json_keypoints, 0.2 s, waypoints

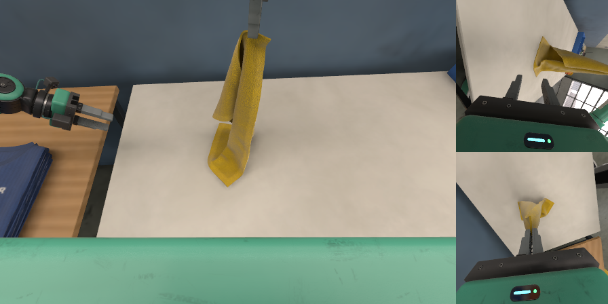R 564 -50 428, -1 0 -100, -98 20 1, 3. L 532 347 186, 11 -79 -60, 1 -60 80, 43. Base. Head 0 57. Camera 125 2 665, 54 0 -84, 0 -100 0
{"right": {"points": [564.9, -49.2, 548.1, 575.1, -52.0, 428.0, 552.5, -47.3, 428.2]}, "left": {"points": [517.8, 442.0, 257.6, 531.7, 328.0, 210.7, 531.4, 365.9, 160.6]}, "base": [0.0, 0.0, 0.000], "head": [-0.002, 1.000]}

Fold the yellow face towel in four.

{"right": {"points": [574.7, -22.1, 548.2, 585.1, -27.0, 428.1, 561.5, -18.1, 428.3]}, "left": {"points": [517.3, 441.4, 258.0, 531.2, 327.4, 211.2, 530.9, 365.3, 161.0]}}
